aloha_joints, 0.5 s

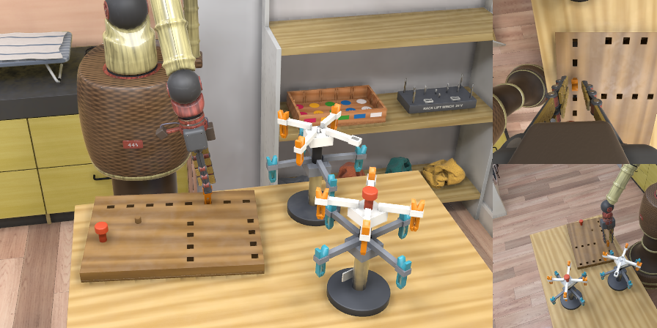R joints -20 20 34 92 16 32 -87, 547 228 97, -1 15 -99, 100 6 0, 29. Torso joints 277. Camera 1973 252 1059, -84 5 -54, 6 100 0
[-0.341, 0.351, 0.593, 1.610, 0.282, 0.555, -1.525, 0.22, 0.277]

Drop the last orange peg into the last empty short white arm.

[-0.342, 0.364, 0.605, 1.607, 0.293, 0.533, -1.538, 0.06, 0.277]
